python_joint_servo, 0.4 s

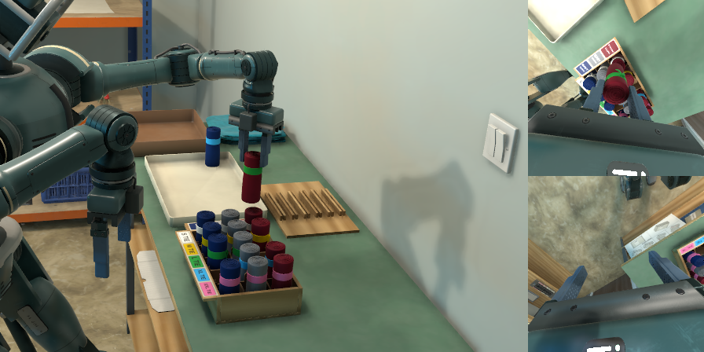R joints 112 74 -89 126 -71 104 -126, 329 -297 280, 0 0 -100, 0 100 0, 110. L joints 90 46 -75 95 91 -105 -64, 485 233 245, 0 0 -100, 92 -38 0, 40. Torso joints 374. Base. Camera 669 -1400 921, -9 91 -40, 99 12 6
right.servo_j([1.963, 1.295, -1.559, 2.205, -1.247, 1.817, -2.191])
right.gripper.move(0.110)
left.servo_j([1.568, 0.802, -1.302, 1.654, 1.594, -1.833, -1.109])
left.gripper.move(0.040)
torso.move(0.374)
base.move(0.000, 0.000, 0.000)

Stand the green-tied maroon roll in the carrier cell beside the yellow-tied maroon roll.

right.servo_j([1.967, 1.293, -1.554, 2.203, -1.241, 1.823, -2.189])
left.servo_j([1.621, 0.519, -1.394, 1.416, 1.583, -1.769, -1.062])
left.gripper.move(0.032)
torso.move(0.372)
